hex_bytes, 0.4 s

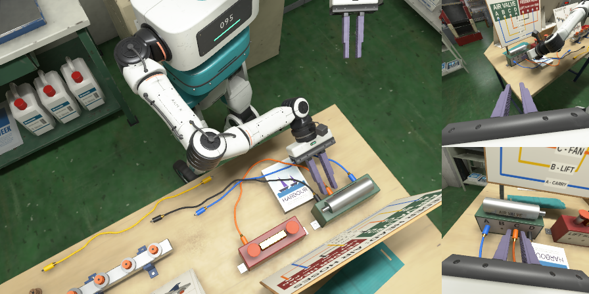R 244 1082 362, 39 61 -69, -87 0 -49, 24. L 331 937 729, -1 55 -83, -100 0 1, 24. Base. Camera 1136, -6 91 42, 100 7 0

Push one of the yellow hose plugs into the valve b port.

7F69DF593A09801676CF1800800800800800800D00800800800
